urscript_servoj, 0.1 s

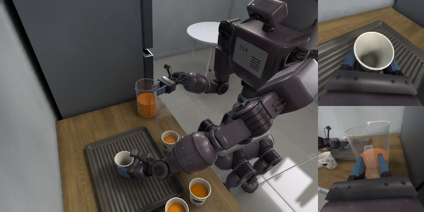R joints 1 -3 0 124 -153 35 -26, 559 -184 123, 96 27 -3, 27 -96 0, 34. L joints 86 35 -122 50 -109 -29 42, 839 147 55, 66 -67 -35, -71 -70 0, 62. Torso joints 256. Camera 916 635 777, -32 -69 -65, -91 41 0
servoj([0.0168, -0.0541, -0.0048, 2.1698, -2.6679, 0.6191, -0.4605]) # right
rq_move(164) # right
servoj([1.4937, 0.6061, -2.1304, 0.8724, -1.9046, -0.5027, 0.7295]) # left
rq_move(86) # left
set_torso([0.256])

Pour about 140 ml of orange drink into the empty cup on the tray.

servoj([0.0205, -0.0582, -0.0016, 2.1686, -2.6646, 0.6229, -0.4674]) # right
servoj([1.4954, 0.6078, -2.1298, 0.8748, -1.9041, -0.5017, 0.7284]) # left
rq_move(88) # left
